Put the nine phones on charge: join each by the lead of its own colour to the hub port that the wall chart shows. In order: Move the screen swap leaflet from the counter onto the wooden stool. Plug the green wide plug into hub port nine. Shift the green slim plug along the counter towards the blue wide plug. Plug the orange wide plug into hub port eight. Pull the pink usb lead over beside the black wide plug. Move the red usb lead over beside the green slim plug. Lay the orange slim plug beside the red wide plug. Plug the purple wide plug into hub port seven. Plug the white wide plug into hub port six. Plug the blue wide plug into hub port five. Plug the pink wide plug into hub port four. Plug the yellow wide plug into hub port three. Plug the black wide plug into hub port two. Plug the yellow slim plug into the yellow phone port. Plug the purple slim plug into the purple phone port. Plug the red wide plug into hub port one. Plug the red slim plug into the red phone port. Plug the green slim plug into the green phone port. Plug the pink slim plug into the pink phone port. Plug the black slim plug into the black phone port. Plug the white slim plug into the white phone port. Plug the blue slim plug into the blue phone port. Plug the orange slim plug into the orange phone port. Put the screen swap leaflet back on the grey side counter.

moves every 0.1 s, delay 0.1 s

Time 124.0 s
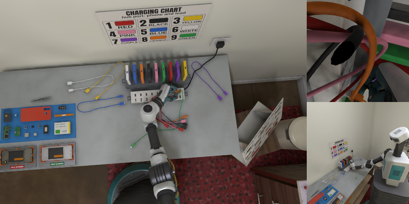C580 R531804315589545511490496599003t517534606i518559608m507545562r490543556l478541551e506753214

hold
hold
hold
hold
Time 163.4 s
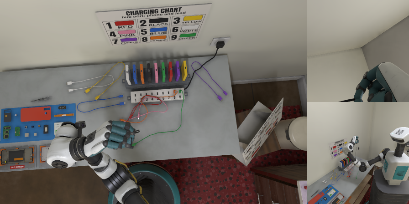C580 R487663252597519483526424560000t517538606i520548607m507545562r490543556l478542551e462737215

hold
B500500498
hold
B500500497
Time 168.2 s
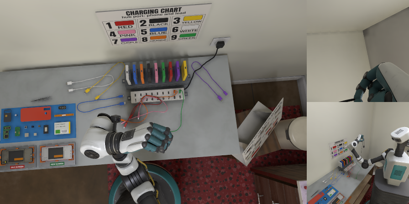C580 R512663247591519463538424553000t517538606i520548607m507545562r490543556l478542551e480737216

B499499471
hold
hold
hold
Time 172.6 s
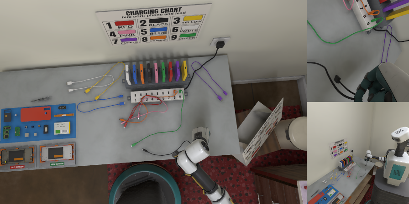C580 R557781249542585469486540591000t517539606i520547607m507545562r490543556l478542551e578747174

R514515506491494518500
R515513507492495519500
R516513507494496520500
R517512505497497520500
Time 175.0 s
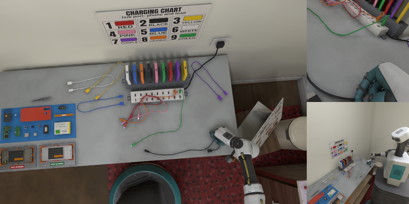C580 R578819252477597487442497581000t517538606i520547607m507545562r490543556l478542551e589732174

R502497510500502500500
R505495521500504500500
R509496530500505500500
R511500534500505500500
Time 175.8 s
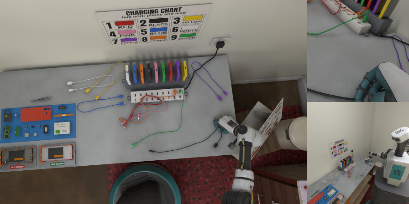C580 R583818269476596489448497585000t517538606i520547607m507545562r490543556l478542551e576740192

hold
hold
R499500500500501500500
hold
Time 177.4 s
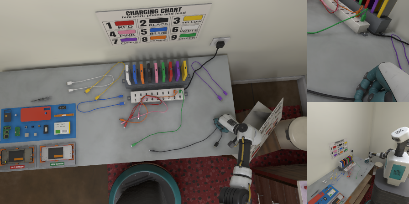C580 R584819269476596489449497586000t517538606i520547607m507545562r490543556l478542551e576740192

hold
Ri501495497
R499499499501500500500t501501499i500501499m500499503r500499502l501499502
R500494500t501495500i498511500m500500505r500500505l501499503
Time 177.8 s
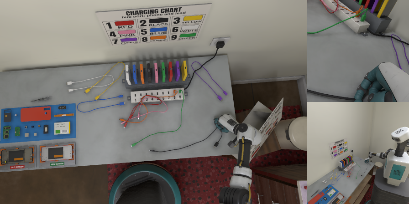C580 R583818269476596489449497586000t516538606i520547607m507545562r490543556l478542551e576740192

R502488501t501491501i498517501m499499510r500497509l501498507
R503483502t501491502i498516501l501498506
R504480502t500496501i499507501
R504473503499501499500t500501500i500501500m500500502r500500502l500499502
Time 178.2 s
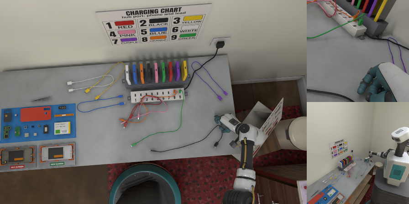C580 R585813270476597490449496586010t517530607i518564608m506544572r490540564l479540558e579738190

R499468505498501499500t500502499i500498500m500500502
R480467509496503499500l500500501
R459471512494505499500
R442476511494506498500
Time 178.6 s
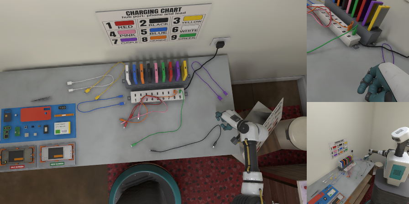C580 R580800273477596486451501587007t517531606i518563608m506544574r490540566l478539559e585731186

R435480510496506499500
R430483509499508500500
R431486508500509500500
R430489510502511501500
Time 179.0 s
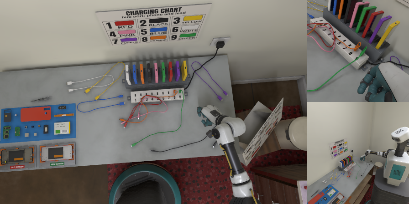C580 R554792277477596484460506592007t517531606i518563608m506544574r490540566l478539559e584735184

R432493514504512501500
R434500518505514501500
R436508520505515501500
R448518516504514500500
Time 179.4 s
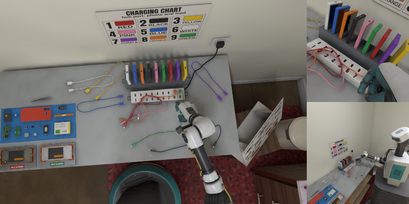C580 R525790285473596494478500598007t517531606i518563608m506544574r490540566l478539559e564755186

R461526511503511499500
R478527505502507498500
R489523501
R497513499
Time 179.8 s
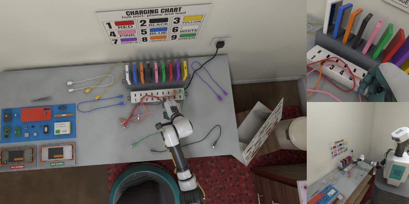C580 R511799289474597501492497600007t517531606i518563608m506544574r490540566l478539559e539766186

R499505499
hold
hold
R496505497500505500500
R493510495500510501500
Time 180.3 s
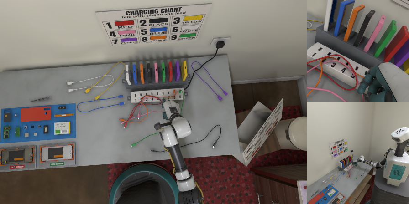C580 R511801289474597501492497600007t517531606i518563608m506544574r490540566l478539559e537766186

R492513495500509500500
R494513497500506500500
R496512499
R497510499
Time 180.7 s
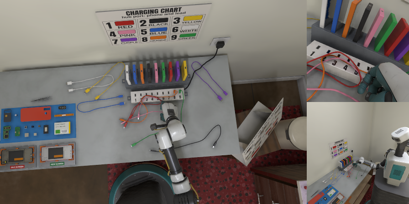C580 R508806288474596504504497600007t517531606i518563608m506544574r490540566l478539559e531769182

R498506500
hold
hold
R499500499t500504500i500495500
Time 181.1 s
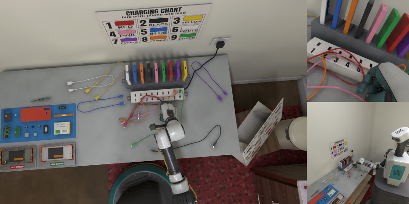C580 R508808288474596504504497600007t517531606i518563608m506544574r490540566l478539559e531769182

hold
Ri501495500
Rt500502500i501495500
Ri501495500
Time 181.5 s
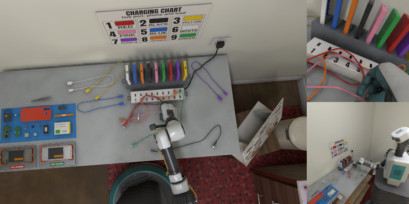C580 R508808288474596504504497600002t517535606i518559608m506544574r490540566l478539559e531769182

Rt500502500i500495500
Rt500498500
Rt500502499i500496498m500500499
Rt500503500i501495499m501500500
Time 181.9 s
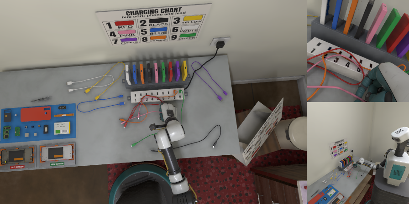C580 R508808288474596504504497600000t517536606i519554608m506544574r490540566l478539559e531769182

Ri501495499m500500501
Rt500504500m500500501
Rt500505500i500496498
Rt501504498i501496497m500500499
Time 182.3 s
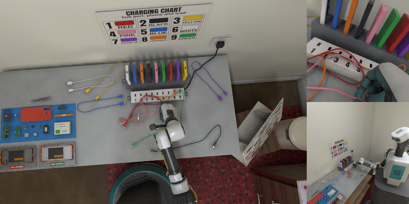C580 R508808288474596504504497600000t517537607i519551609m506543574r490540566l478539559e531769182

Rt501509495i502491494m500500497r500500497l501500498
Rt502513492i503487490
Rm500500497r500500497l501500497
Rm500500497r500500497l501500497
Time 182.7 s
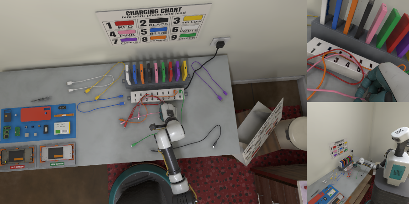C580 R508808288474596504504497600000t518539606i519551608m506543572r490540564l479539558e531769182

R502497499502499498500i503488492m500500497
R508490499507498495500m500500497r500500497l500500498
R515480497512498492500m500500497r500501497l500500498
R521471495514499491500m500500497l500500498
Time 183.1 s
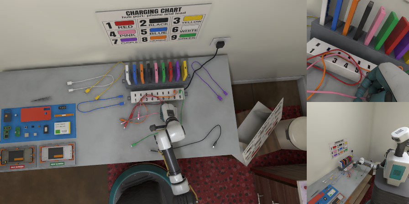C580 R509806288477597508502493600000t518539605i519551607m507544569r490540561l479539555e532769181

R527466493513501491500m500500497r500501497l500501498
R532467492507504492500m500500497
R534467490501508494500r500501498l500501499
R531466489497510496500m500501498l500501499
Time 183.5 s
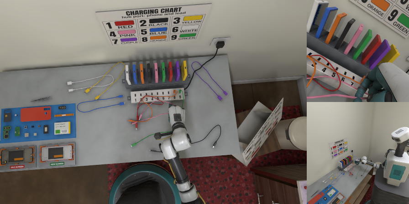C580 R523791285491597524503476597000t519539605i519551607m507544564r490541557l478540552e546768174

R527464487495511496500r500501499
R524462485493512496500m500501499r500501499l500501499
R521461483493512496500
R517461482493511496500
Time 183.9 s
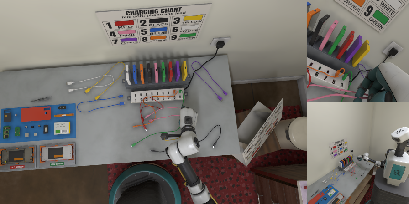C580 R534778280499598519516482597000t519539605i519551607m507545563r490542556l478541551e554764176

R514464483494510497500
R511472486495508498500
R507483491496506498500
R502492496
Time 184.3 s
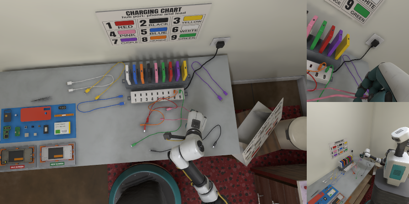C580 R541762272505599510530489595000t519539605i519551607m507545563r490543556l478542551e562757182

R499498499
hold
hold
hold
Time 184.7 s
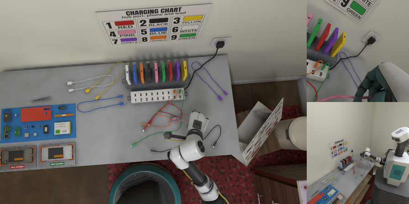C580 R541761272506599509532490594000t519539605i519551607m507545563r490543556l478542551e562757183

hold
hold
hold
hold
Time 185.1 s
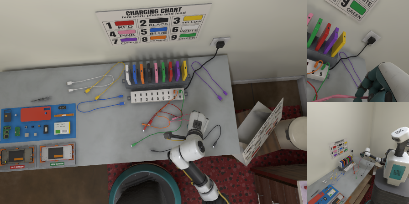C580 R541761272506599509532490594000t519539605i519551607m507545563r490543556l478542551e562757183

hold
hold
hold
hold
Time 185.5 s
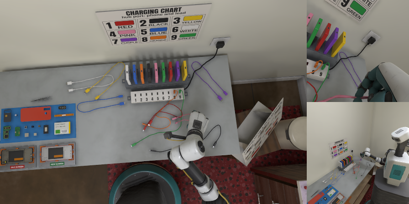C580 R541761272506599509532490594000t519539605i519551607m507545563r490543556l478542551e562757183

hold
hold
hold
hold
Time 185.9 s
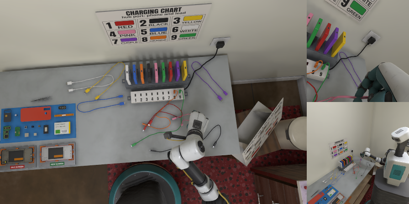C580 R541761272506599509532490594000t519539605i519551607m507545563r490543556l478542551e562757183

hold
hold
hold
hold
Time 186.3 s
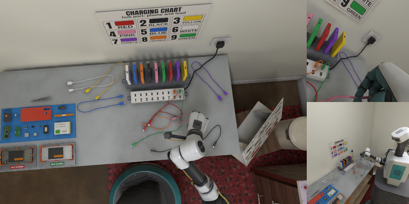C580 R541761272506599509532490594000t519539605i519551607m507545563r490543556l478542551e562757183

hold
hold
hold
hold
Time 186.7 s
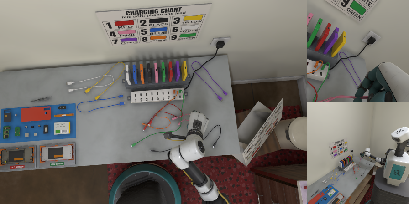C580 R541761272506599509532490594000t519539605i519551607m507545563r490543556l478542551e562757183

hold
hold
hold
hold
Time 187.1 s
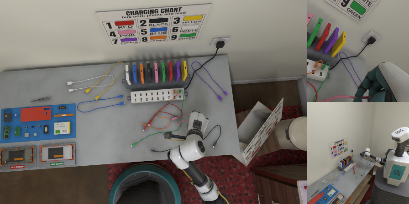C580 R541761272506599509532490594000t519539605i519551607m507545563r490543556l478542551e562757183

hold
hold
hold
R497490496500496499500
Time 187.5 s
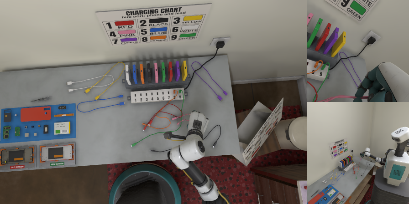C580 R541761272506599509532490594000t519539605i519551607m507545563r490543556l478542551e562757183

R495478492500492497500
R493467487499489495500
R489462484498486495500
R481463482497484497500
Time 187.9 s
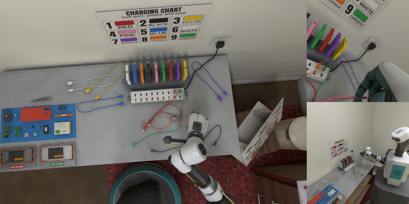C580 R540753269509599509522489597000t519539605i519551607m507545563r490543556l478542551e567753185

R475466480496482499500
R470472480492480503500
R468477481487480507500
R471486485484483512500
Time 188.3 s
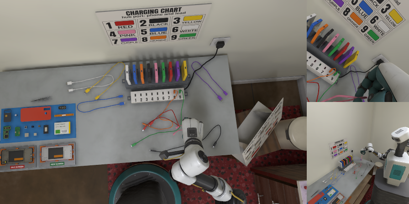C580 R529737260507600503492498600000t519539605i519551607m507545563r490543556l478542551e576738193

R474493488483487516500
R477498489481490519500
R479501491478493523500
R481501493475496525500
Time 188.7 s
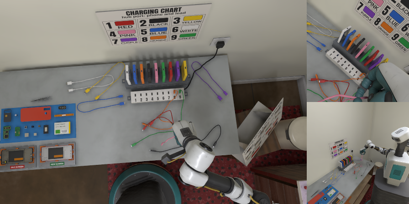C580 R520734254490598481474516595000t519539605i519551607m507545563r490543556l478542551e586722193

R484501495474499525500
R487502495475500523500
R490503495478501519500
R492502496482501515500
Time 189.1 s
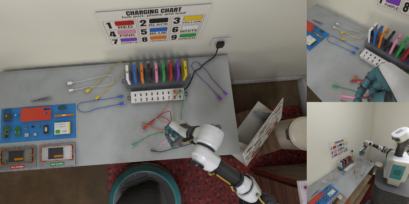C580 R512734249458573446460539583000t519539606i519551607m507545563r490543556l478542551e587718193

R494502497487501510500
R496502498492500506500
R498501499496500503500
hold
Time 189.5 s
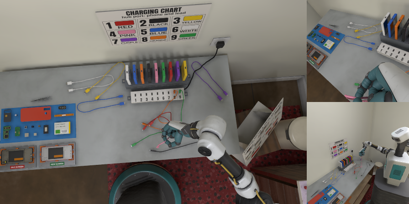C580 R509734248449557435455546576000t519539606i519551607m507545563r490543556l478542551e586721194

hold
hold
hold
hold
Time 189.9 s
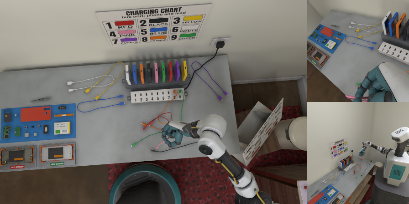C580 R509734248448555435454547576000t519539606i519551607m507545563r490543556l478542551e586721194

hold
hold
hold
hold
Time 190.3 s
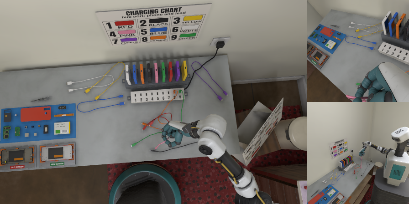C580 R509734248448556435454547576000t519539606i519551607m507545563r490543556l478542551e586721194

hold
hold
hold
hold
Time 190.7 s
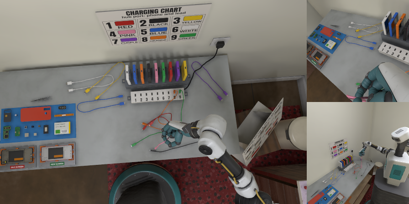C580 R509734248448556435454547576000t519539606i519551607m507545563r490543556l478542551e586721194

hold
hold
hold
hold
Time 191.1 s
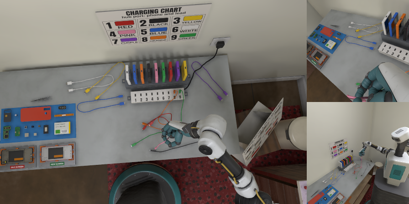C580 R509734248448556435454547576000t519539606i519551607m507545563r490543556l478542551e586721194

hold
hold
hold
hold
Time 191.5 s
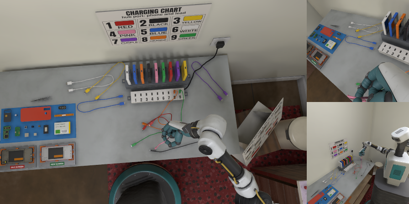C580 R509734248448556435454547576000t519539606i519551607m507545563r490543556l478542551e586721194

hold
hold
hold
hold
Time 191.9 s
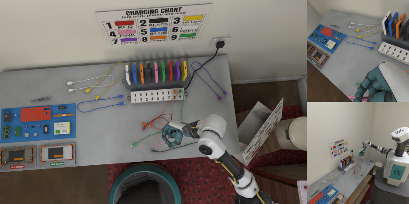C580 R509734248448556435454547576000t519539606i519551607m507545563r490543556l478542551e586721194

hold
hold
hold
hold
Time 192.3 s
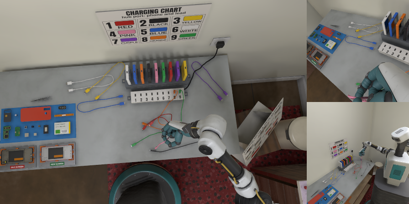C580 R509734248448556435454547576000t519539606i519551607m507545563r490543556l478542551e586721194

hold
hold
hold
hold
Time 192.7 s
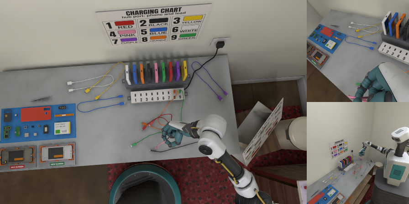C580 R509734248448556435454547576000t519539606i519551607m507545563r490543556l478542551e586721194

hold
hold
hold
hold
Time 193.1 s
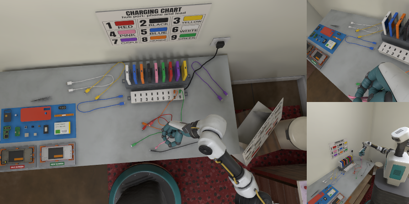C580 R509734248448556435454547576000t519539606i519551607m507545563r490543556l478542551e586721194

hold
hold
hold
hold
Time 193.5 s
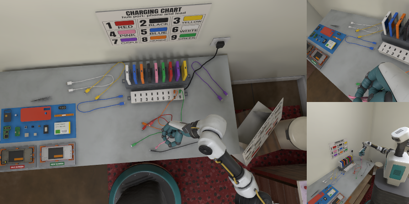C580 R509734248448556435454547576000t519539606i519551607m507545563r490543556l478542551e586721194

hold
hold
hold
R501504500504498502500
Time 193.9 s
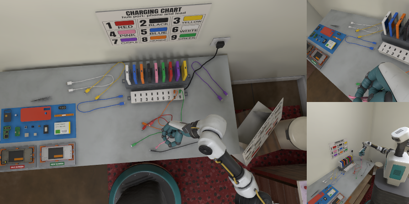C580 R509734248448556435454547576000t519539606i519551607m507545563r490543556l478542551e586721194

R503509501509495506500
R507515502514491509500
R510521503519489512500
R515529503522488512500
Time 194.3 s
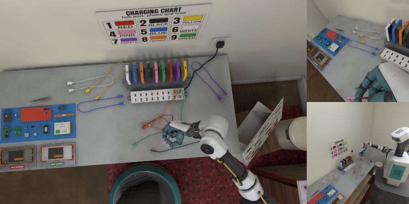C580 R511737249449559438446534577000t519539606i519551607m507545563r490543556l478542551e589717191

R520536504524489511500
R525542505523492508500
R528546505519495504500
R530547504515499499500
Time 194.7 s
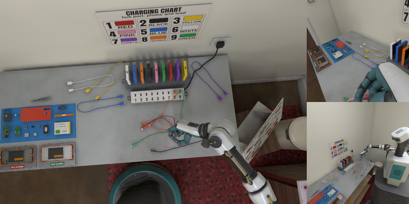C580 R519752251447569451432500573000t519539606i519551607m507545563r490543556l478542551e594706186

R530548504512502495500
R528544503509503493500
R525541502507504493500
R519532502505504494500
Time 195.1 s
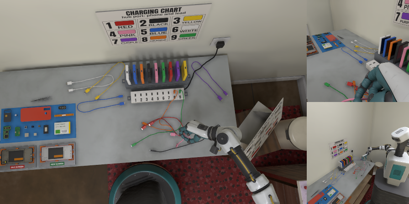C580 R532772253451579464432490573000t519539606i519551607m507545563r490543556l478542551e595707184

R513523502504503495500
R506513501
R502505500
R500501500500500499500
